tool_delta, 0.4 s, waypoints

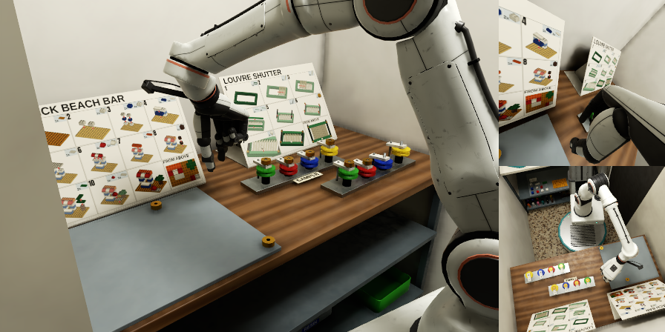R -87 383 896, 0 100 1, 36 -1 93, 22, tips 21 36 176, 22 97 178, 9 62 105, -14 57 94, -30 56 84. Base. Camera 1330, 0 41 91, 100 1 0

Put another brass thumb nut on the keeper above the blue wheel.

R610416531501501486499t500500500i500500500m500500499r500500500l500500500 B500500500
